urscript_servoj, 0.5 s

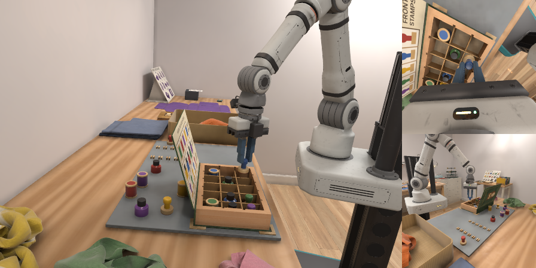R joints -50 20 118 0 42 96, 348 339 113, 0 -1 -100, -72 -69 0, 19. Torso joints 452. Camera 286 1101 402, 24 -93 -29, -96 -27 7
servoj([-0.8680, 0.3425, 2.0664, -0.0068, 0.7367, 1.6822])
rq_move(212)
set_torso([0.452])

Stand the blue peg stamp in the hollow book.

servoj([-0.8997, 0.3622, 2.0606, -0.0022, 0.7210, 1.7104])
rq_move(255)
